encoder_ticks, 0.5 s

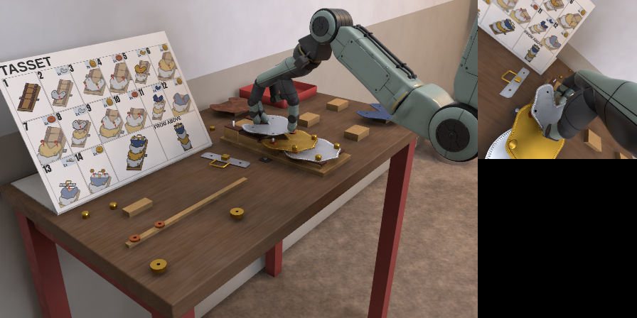R joints 1 1 118 8 -83 -11, 560 39 873, 0 0 -100, 98 21 0, 68, tips 19 7 149, 30 98 150, 8 88 150, -14 51 68. Torso joints 660. Base. Camera -190 783 1277, 69 -58 -43, -65 -76 -1
2059,2063,3389,2140,1105,1917,68,19,7,149,30,98,150,8,88,150,-14,51,68,660,0,0,2048

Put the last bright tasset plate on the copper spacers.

2058,2058,3381,2139,1118,1918,53,20,18,149,30,94,150,7,81,148,-14,51,68,660,0,0,2048
